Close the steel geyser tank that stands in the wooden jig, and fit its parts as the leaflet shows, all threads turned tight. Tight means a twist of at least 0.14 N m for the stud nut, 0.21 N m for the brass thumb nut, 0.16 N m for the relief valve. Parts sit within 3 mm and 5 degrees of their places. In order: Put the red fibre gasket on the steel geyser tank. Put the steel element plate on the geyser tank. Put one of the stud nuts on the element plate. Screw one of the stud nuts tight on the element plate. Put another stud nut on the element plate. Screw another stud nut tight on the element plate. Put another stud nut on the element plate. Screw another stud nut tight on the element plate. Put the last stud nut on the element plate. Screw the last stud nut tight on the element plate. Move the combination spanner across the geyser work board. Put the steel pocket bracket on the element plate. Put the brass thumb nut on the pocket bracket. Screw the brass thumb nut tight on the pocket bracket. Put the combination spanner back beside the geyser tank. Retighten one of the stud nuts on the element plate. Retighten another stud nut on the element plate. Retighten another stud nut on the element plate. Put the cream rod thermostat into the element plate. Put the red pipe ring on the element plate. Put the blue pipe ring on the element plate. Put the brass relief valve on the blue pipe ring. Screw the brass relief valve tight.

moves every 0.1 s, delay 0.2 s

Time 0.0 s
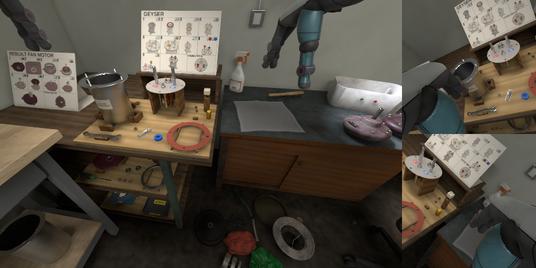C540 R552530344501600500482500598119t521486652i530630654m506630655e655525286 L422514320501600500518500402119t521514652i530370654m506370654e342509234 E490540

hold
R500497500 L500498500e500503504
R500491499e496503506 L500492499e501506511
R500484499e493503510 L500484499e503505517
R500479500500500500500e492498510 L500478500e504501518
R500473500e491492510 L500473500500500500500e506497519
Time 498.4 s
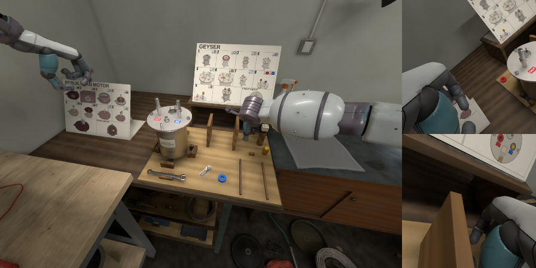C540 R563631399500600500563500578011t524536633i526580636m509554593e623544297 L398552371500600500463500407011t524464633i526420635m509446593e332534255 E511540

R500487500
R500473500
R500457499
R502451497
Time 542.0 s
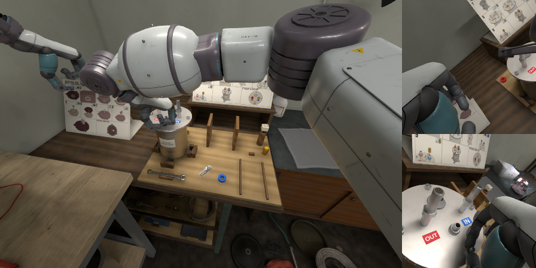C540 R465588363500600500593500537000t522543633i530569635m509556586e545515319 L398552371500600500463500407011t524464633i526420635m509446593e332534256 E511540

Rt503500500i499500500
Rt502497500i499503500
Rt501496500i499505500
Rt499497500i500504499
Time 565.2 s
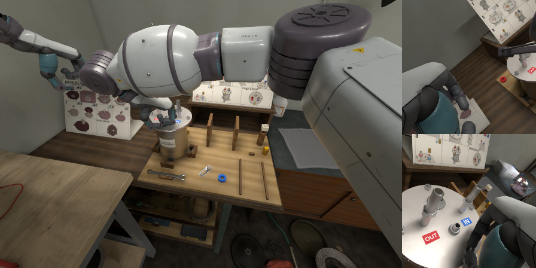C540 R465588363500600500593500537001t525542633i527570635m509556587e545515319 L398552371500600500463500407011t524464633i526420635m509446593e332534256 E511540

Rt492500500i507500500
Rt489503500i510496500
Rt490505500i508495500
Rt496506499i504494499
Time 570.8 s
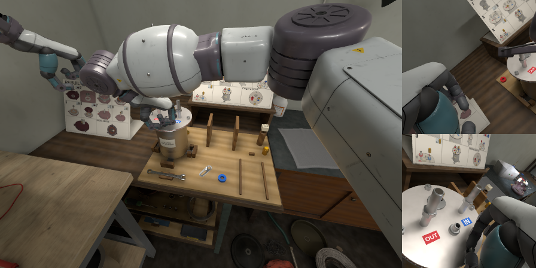C540 R465588363500600500593500537000t523542634i528569636m509556587e545515319 L398552371500600500463500407011t524464633i526420635m509446593e332534256 E511540

Rt501496500i499505500
Rt498497500i502504500
Rt492499500i506501500
Rt489503500i510497500
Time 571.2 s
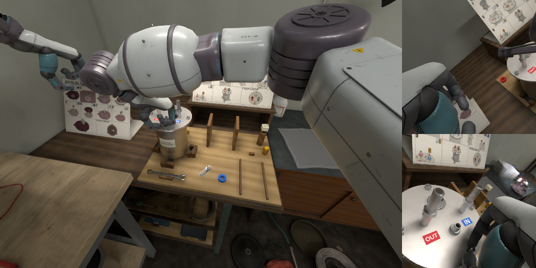C540 R465588363501600500593500537005t525539634i527573636m509556587e545515318 L398552370500600500463500407011t524464633i526420635m509446593e332534255 E511540

Rt489505500i509495500
Rt495506499i505495499
Rt501506499i499494499
Rt505507499i496493498
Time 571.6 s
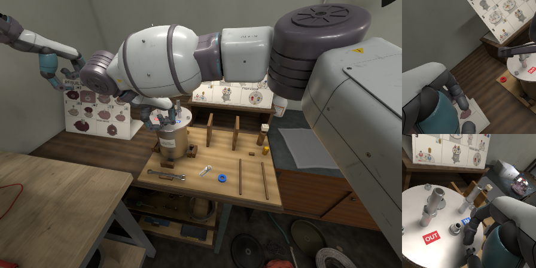C540 R465588363501600500593500537001t513542634i538570636m509556587e545515319 L398552371500600500463500407011t524464633i526420635m509446593e332534255 E511540

Rt505506499i495493498
Rt506504499i497497499
Ri497497498
Rt507503498i497497497
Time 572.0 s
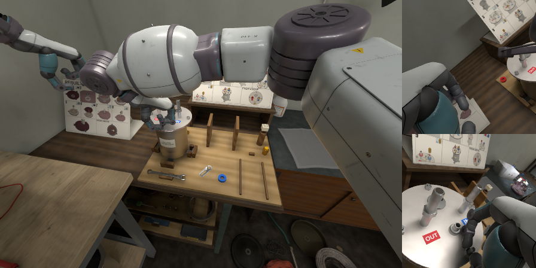C540 R465588363501600500593500537000t514546634i536566635m509556587e545515319 L398552371500600500463500407011t524464633i526420635m509446593e332534255 E511540

Ri496497497
Rt507504497i495497497
Rt507504497
Rt507504497i496496497
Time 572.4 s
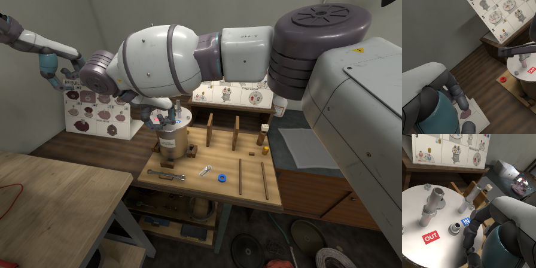C540 R465588363500600500593500537000t518544634i533568636m509556587e545515319 L398552371500600500463500407011t524464633i526420635m509446593e332534256 E511540

Rt506505498
Rt505505498i499496498
Rt503503498i501498498
Rt502498499i500503499
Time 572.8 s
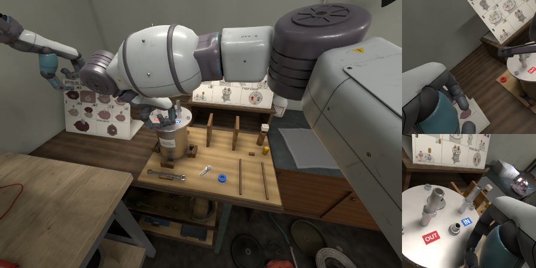C540 R465588363500600500593500537000t523542634i527569635m509556587e545515319 L398552371500600500463500407011t524464633i526420635m509446593e332534256 E511540

Rt501496500i499506500
hold
Rt499497500i500503500
hold
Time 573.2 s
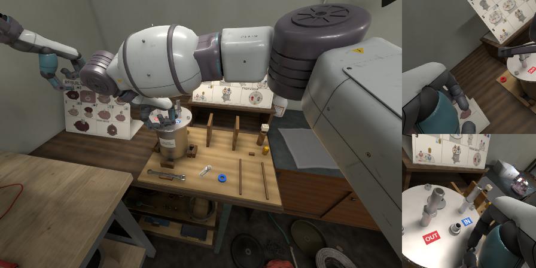C540 R465588363501600500593500537005t525539633i527573635m509556587e545515319 L398552370500600500463500407011t524464633i526420635m509446593e332534255 E511540

Ri501500500
Ri499500500
Rt500501500i499501500m500499503
Ri499502500m500499505
Rm500499505
Rt499504500i500496500
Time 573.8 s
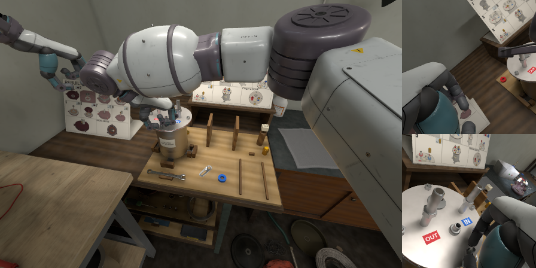C540 R465588363501600500593500537008t525537633i527575635m509556588e545515319 L398552371500600500463500407011t524464633i526420635m509446593e332534255 E511540

Rt499505500
Rt500505500i501495500
Rt500499500i500496500
Ri500496500
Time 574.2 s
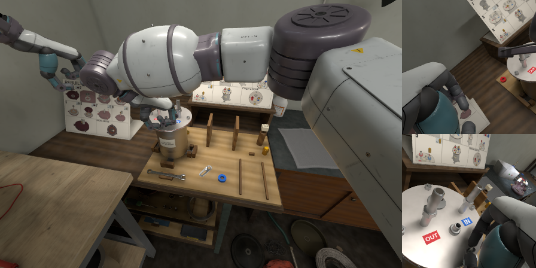C540 R465588363500600500593500537002t524541633i527573635m509555593e545515319 L398552371500600500463500407011t524464633i526420635m509446593e332534255 E511540

Ri500496500
Rt500501500i500500499
Rt500504499i500499499m500500497
Rm500499496
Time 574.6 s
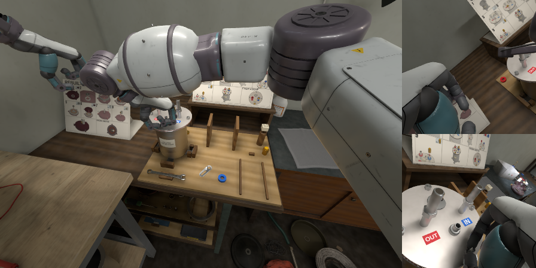C540 R465588363501600500593500537001t524540633i527569635m509555593e545515319 L398552371500600500463500407011t524464633i526420635m509446593e332534255 E511540

Rt501505498i501497499m500500496
Rm500500496
Rm500500496
Rm500500496
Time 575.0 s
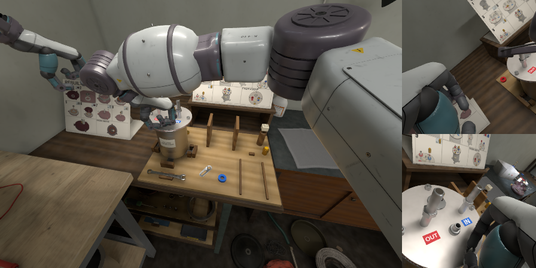C540 R465588363501600500593499537000t524542633i528569635m509554588e545515319 L398552371500600500463500407011t524464633i526420635m509446593e332534255 E511540

Rm500500496
Rm500500496
hold
Rm500501497
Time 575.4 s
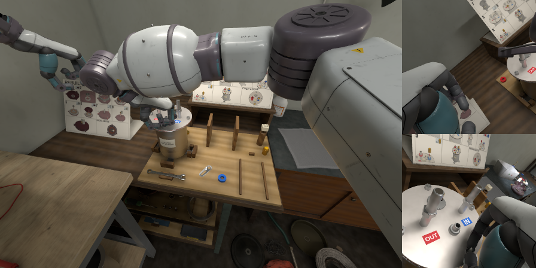C540 R465588363501600500593499537000t524542633i528569635m509555583e545515319 L398552371500600500463500407011t524464633i526420635m509446593e332534255 E511540

hold
hold
hold
hold
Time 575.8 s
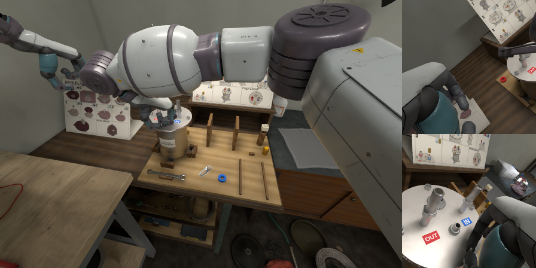C540 R465588363501600500593499537000t524542633i528569635m509555580e545515319 L398552371500600500463500407011t524464633i526420635m509446593e332534255 E511540

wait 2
Rt500501499i500499499m500500502
Rt500496500i501504500m500500503
Rt499496500i502505500m500500503
Rt495497500i504503500m500500503
Rt492501500i507499500m500500503
Rt491504500i508496500
Rt494504500i506495500m500500502
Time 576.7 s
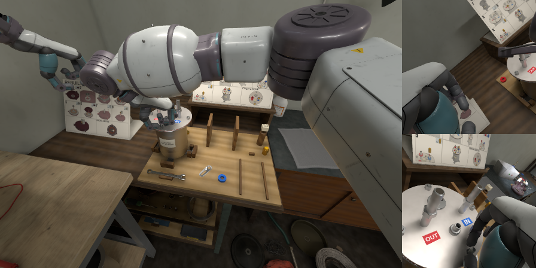C540 R465588363501600500593500537006t522538633i530573635m509555583e545515319 L398552370500600500463500407011t524464633i526420635m509446593e332534255 E511540

Rt499505500i501495500
Rt503506499i496494498
Rt505507499i495493498m500500501
Rt505505499
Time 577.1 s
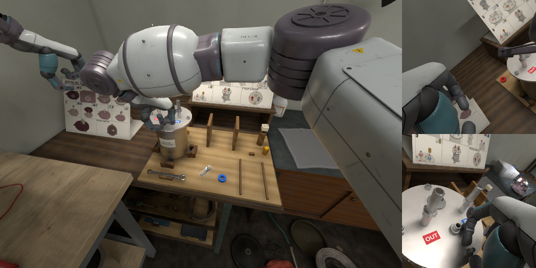C540 R465588363501600500593500537000t514543633i538567635m509555586e545515319 L398552371500600500463500407011t524464633i526420635m509446593e332534255 E511540

Ri497496498m500500501
Rt506504498
Rt506504498i496497497m500500501
Rt507504497i496497497
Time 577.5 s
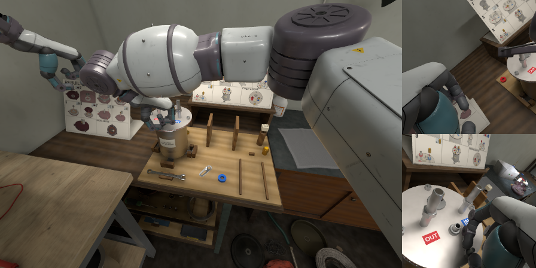C540 R465588363500600500593500537000t516544634i535566635m509555587e545515319 L398552371500600500463500407011t524464633i526420635m509446593e332534255 E511540

Rt507504497i496496497
Rt506504497i496496497
Rt506505498
Rt505505498
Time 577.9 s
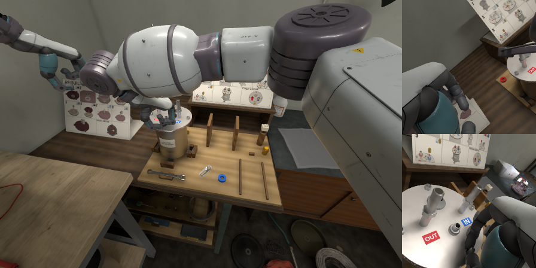C540 R465588363500600500593500537000t521543633i531568636m509555588e545515319 L398552371500600500463500407011t524464633i526420635m509446593e332534255 E511540

Rt502499500i500501499
Rt501496500i500504499
Ri500505500
Rt497497500i503503500
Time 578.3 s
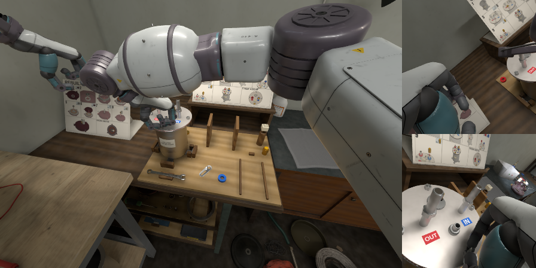C540 R465588363500600500593500537001t525542633i527570635m509555588e545515319 L398552371500600500463500407011t524464633i526420635m509446593e332534256 E511540

Rt493500500i507500500
Rt490502500i509496500
Rt491504500i508495500
Rt496505500i503495500
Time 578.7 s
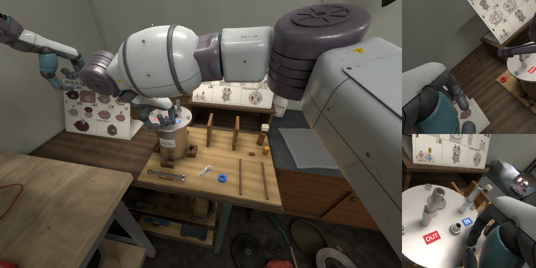C540 R465588363501600500593500537005t520539633i533573635m509555588e545515319 L398552371500600500463500407011t524464633i526420635m509446593e332534255 E511540

Rt501506499i498494499
Rt505507499i495493498
Rt506505499
hold
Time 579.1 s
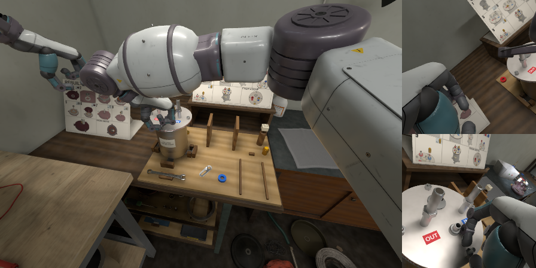C540 R465588363501600500593500537000t514544633i536566635m509555588e545515319 L398552371500600500463500407011t524464633i526420635m509446593e332534255 E511540

Rt505505498i497496497
Rt505504498i496496497
Rt506504498i496496497
Rt506504498i496496497
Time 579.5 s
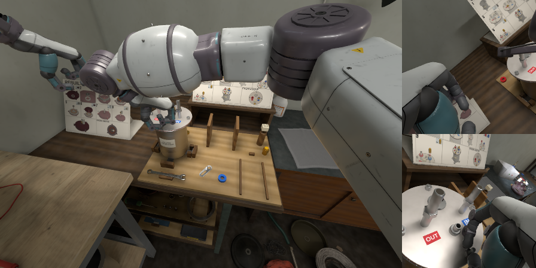C540 R465588363500600500593500537000t517544634i535567636m509555588e545515318 L398552371500600500463500407011t524464633i526420635m509446593e332534255 E511540

Rt507504498i497496497
Ri497496497
Rt506505497i498496497
Rt503505497
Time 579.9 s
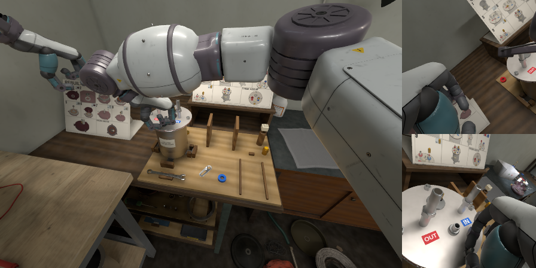C540 R465588363500600500593500537000t522542634i530569636m509555588e545515319 L398552371500600500463500407011t524464633i526420635m509446593e332534256 E511540

Rt502501498i500498498
Rt501497499i500503499
Rt502496500i500505500
Rt500496500
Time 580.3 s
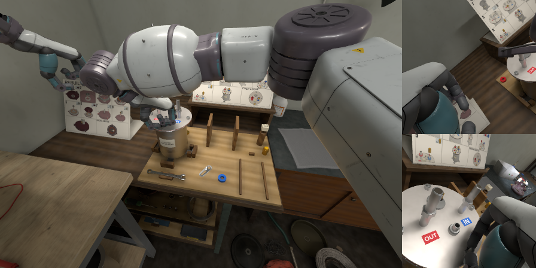C540 R465588363500600500593500537001t524541633i527569635m509555588e545515319 L398552371500600500463500407011t524464633i526420635m509446593e332534255 E511540

hold
Ri501501500
Rt499500501
Rt500501500i499500500
Rt500501500i499502500m500499503
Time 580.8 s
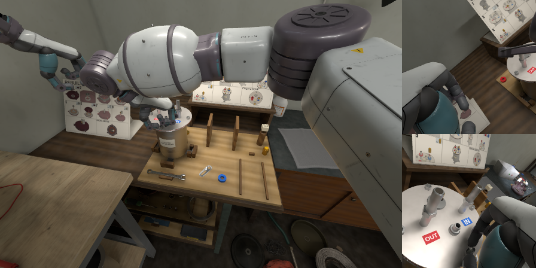C540 R465588363501600500593500537007t524537633i528574635m509555588e545515319 L398552371500600500463500407011t524464633i526420635m509446593e332534255 E511540

Rt500501500i498503500m500499505
Rt500502500i499502500
R500500500500502501500t500501500i499502500
R500500500500505501500i500501500
R500501500500507500500t500499500
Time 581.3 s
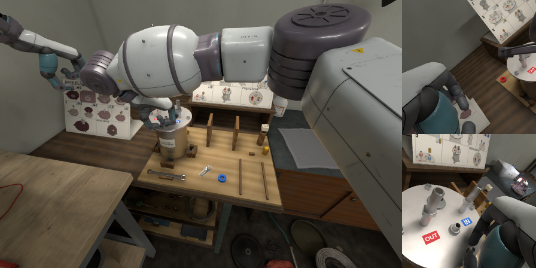C540 R465588363500600500593500537006t524539633i526577635m509554592e545515319 L398552371500600500463500407011t524464633i526420635m509446593e332534255 E511540

R500501499500507500500
R499501500500507500500
R500500500499506500500
R500501499499504500500
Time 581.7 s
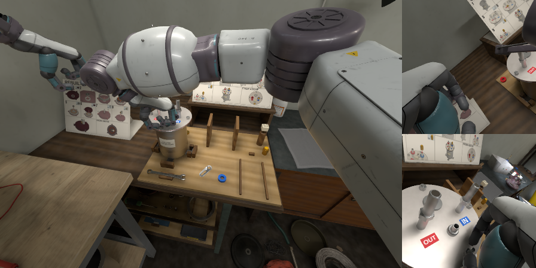C540 R465588363500600500596500529007t524539633i526578635m509554593e544516319 L398552371500600500463500407011t524464633i526420635m509446593e332534255 E511540

hold
hold
hold
Rt500503500i500498500
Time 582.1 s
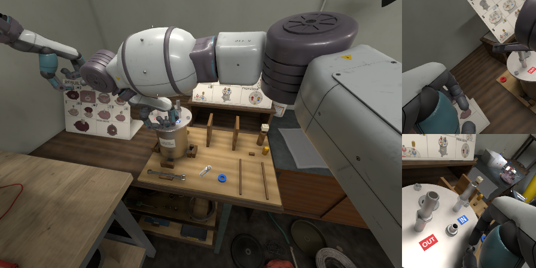C540 R465588362500600499597501523007t524539633i526578635m509554593e543517319 L398552371500600500463500407011t524464633i526420635m509446593e332534255 E511540

Rt500505500i500495500
hold
Rt500499500i501495500
Ri501495500
R501500501i501495500
Ri500495500
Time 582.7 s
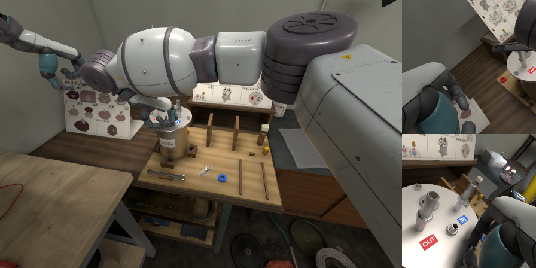C540 R465588363500600499597500523002t524541633i527572635m509554593e543517319 L398552371500600500463500407011t524464633i526420635m509446593e332534255 E511540

Rt500502500i500500499
Rt500505499i500499499m500500498
Rt501505498i501498498m500499496
Rt501505498i501496498
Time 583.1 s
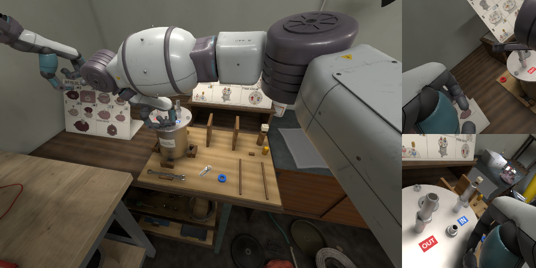C540 R465588363500600499597501523001t524540633i527569635m509554592e543517319 L398552371500600500463500407011t524464633i526420635m509446593e332534255 E511540

Rt501504499m500500496
Ri500497499m500500496
Rt500503499m500500496
Rm500501497
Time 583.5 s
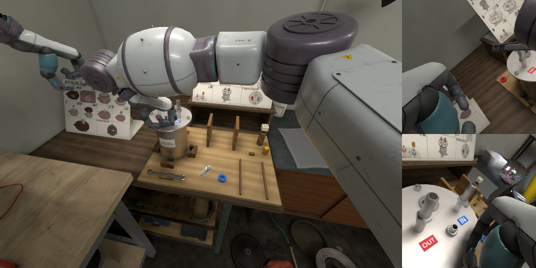C540 R465588363500600499597501523000t524541633i528569635m509554587e543517319 L398552371500600500463500407011t524464633i526420635m509446593e332534255 E511540

Rm500501499
Rt501503499
Rm500500501
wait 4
Rm500500499
Rt501504498i501496498m500500498
Rt501505498m500501497
Rm500501497
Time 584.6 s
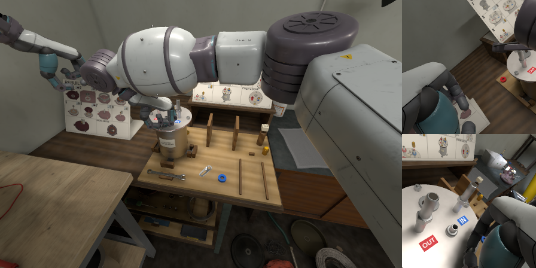C540 R465588363500600499597500523000t524541633i527569636m509555584e543517319 L398552371500600500463500407011t524464633i526420635m509446593e332534255 E511540

Rt500503499i500497499m500500502
Rt500497500i501503500m500499504
Rt499496500i501505500m500499505
Rt496497500i504504500m500500504
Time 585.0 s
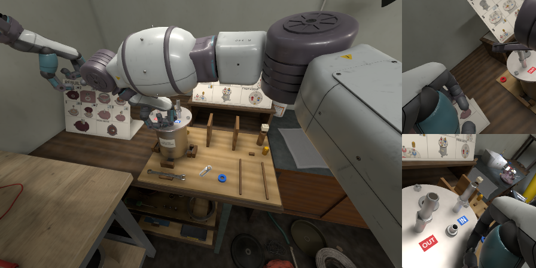C540 R465588363500600499597500523001t524541633i527569636m509555583e543517319 L398552371500600500463500407011t524464633i526420635m509446593e332534255 E511540

Rt492500500i507500500m500500503
Rt490503500i509496500m500501503
Rt491505500i506495500
Rt497505500i502495500m500500502
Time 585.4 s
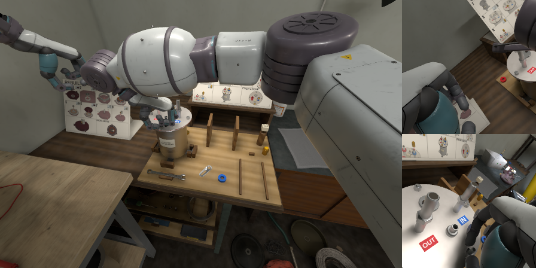C540 R465588363500600499597500523004t516539633i535572636m509555589e543517319 L398552371500600500463500407011t524464633i526420635m509446593e332534255 E511540

Rt503506500i498494499
Rt506507499i496493498m500500501
Rt506505499i496495498
Rm500500501
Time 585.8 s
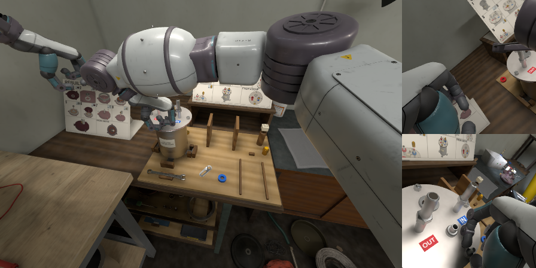C540 R465588363500600499597500523000t514545633i536565635m509555591e543517319 L398552371500600500463500407011t524464633i526420635m509446593e332534255 E511540

hold
Rt506503498i497497498
Rt507503498
Ri496497498
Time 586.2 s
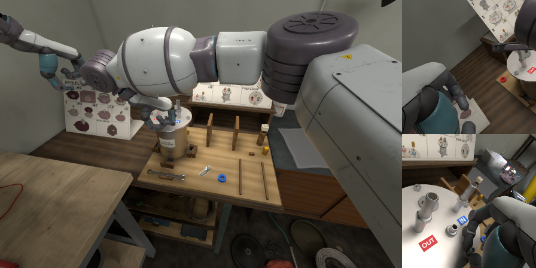C540 R465588363500600499597500523000t514545634i535566636m509555592e543517319 L398552371500600500463500407011t524464633i526420635m509446593e332534256 E511540

Rt508503498m500501501
Ri497497498
Rt508503498i498497498
Rt505498500i500502500
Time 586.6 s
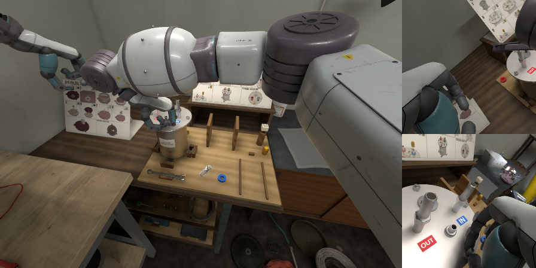C540 R465588362500600499597500523000t516543634i531567636m509555592e543517319 L398552371500600500463500407011t524464633i526420635m509446593e331534256 E511540

Rt503496500i501504500
Rt503495500i502506500
Rt499497500i503504500
Rt496499500i505500500
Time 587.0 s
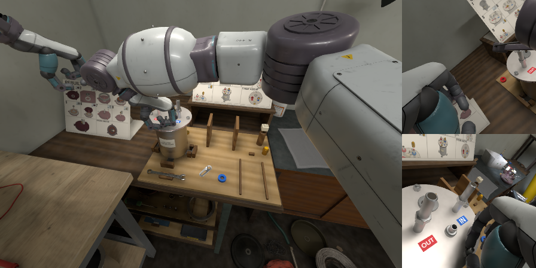C540 R465588363500600499597501523003t520540634i531571636m509556593e543517319 L398552371500600500463500407011t524464633i526420635m509446593e332534255 E511540

Rt493502500i506497500
Rt493504500i505496500
Rt497505500i502496500
Rt501506499i498495499
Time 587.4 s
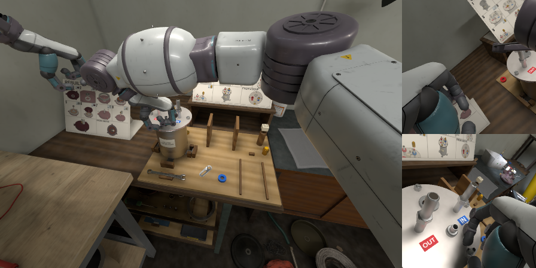C540 R465588363500600499597500523002t513541634i538570636m509556593e543517319 L398552371500600500463500407011t524464633i526420635m509446593e332534255 E511540

Rt505507498i496493498
Rt506506499i496493498
Rt505503500i497496499
Rt505503499
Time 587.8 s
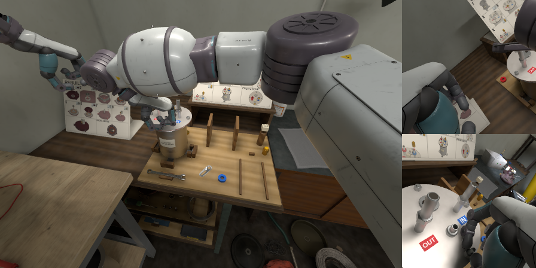C540 R465588363500600499597500523000t514545633i536565636m509556593e543517319 L398552371500600500463500407011t524464633i526420635m509446593e332534255 E511540

hold
Rt505503498i497497497
Rt506503498
hold
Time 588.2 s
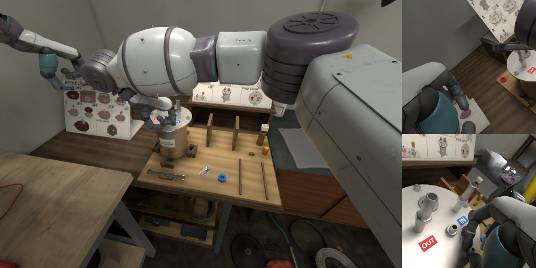C540 R465588363500600499597501523000t514545634i535565636m509556593e543517319 L398552371500600500463500407011t524464633i526420635m509446593e332534255 E511540

Ri498497498
Rt506503498i498497498
hold
Rt501498500i501502500
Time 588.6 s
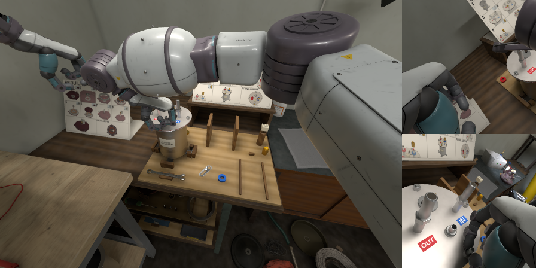C540 R465588363500600499597501523000t515544633i533566635m509556593e543517319 L398552371500600500463500407011t524464633i526420635m509446593e332534256 E511540

Rt500495500i503505500
Rt499496500
Rt498498500i503502500
Rt497501500i503499500
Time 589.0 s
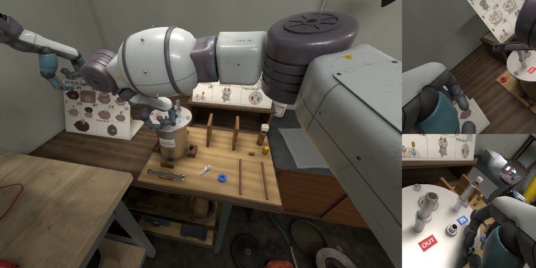C540 R465588363500600499597501523002t515541633i535570635m509556593e543517319 L398552371500600500463500407011t524464633i526420635m509446593e332534255 E511540

Rt497502500i503498500
Rt498503500i501498500
Rt501504500i499496500
Rt504506499i496494499
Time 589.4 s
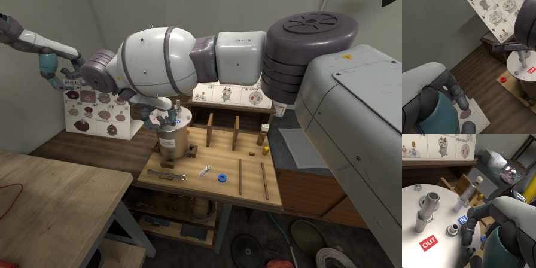C540 R465588363500600499597501523000t512542633i539569635m509556593e543517319 L398552371500600500463500407011t524464633i526420635m509446593e332534255 E511540

Rt506506499i495493498
Rt505504499
hold
Rt505503499i498496498
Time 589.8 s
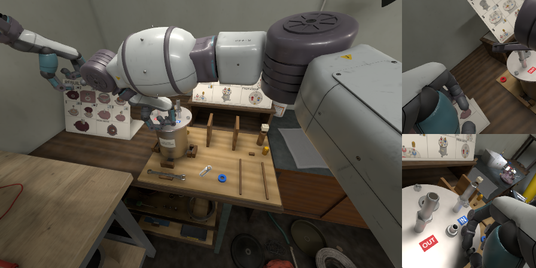C540 R465588363500600499597500523000t514546633i536565636m509556593e543517319 L398552371500600500463500407011t524464633i526420635m509446593e332534255 E511540

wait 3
Rt505503499i497496498
hold
hold
Rt502499499i501501499
Rt499497499i503503499
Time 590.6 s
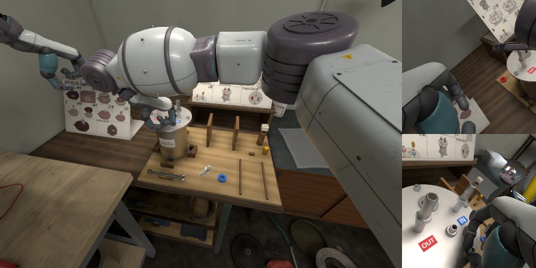C540 R465588363500600499597501523000t514545634i534566636m509556593e543517319 L398552371500600500463500407011t524464633i526420635m509446593e332534256 E511540

Rt499496500i504504500
Rt498497500i503502500
Rt498499500
Rt498501500
